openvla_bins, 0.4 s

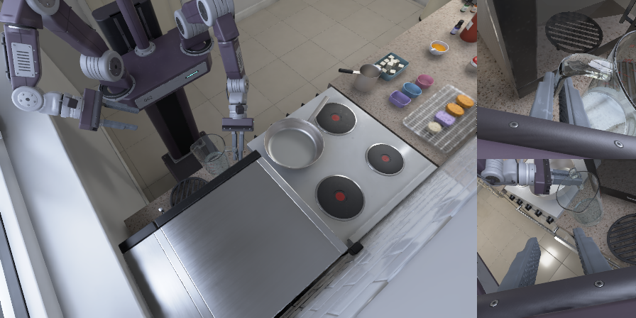R -335 -128 819, 82 13 55, -1 98 -21, 45. L -2 -8 955, -1 99 16, -99 -3 16, 10. Camera 998, -6 -48 -88

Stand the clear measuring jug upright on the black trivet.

128 128 128 128 128 128 105 73 178 128 130 117 133 0
